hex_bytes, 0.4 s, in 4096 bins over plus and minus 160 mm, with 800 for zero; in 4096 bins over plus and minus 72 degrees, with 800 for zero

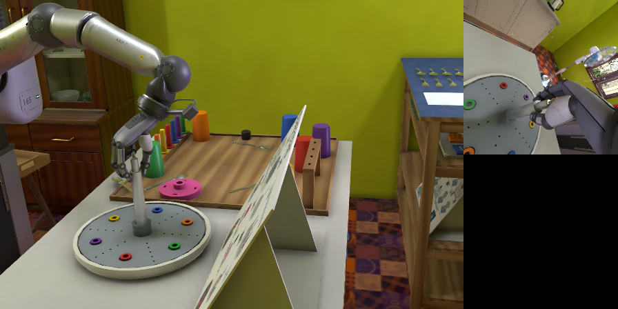R -201 384 901, 0 100 0, -89 0 -46, 14, tips 8 26 104, 20 53 105, 6 52 105, -8 35 47. Base. Camera 1336, -2 37 93, 100 4 0

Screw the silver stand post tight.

8047F87F57F9805805FFC80C7FD80980080080080080080080080C7F6800800800
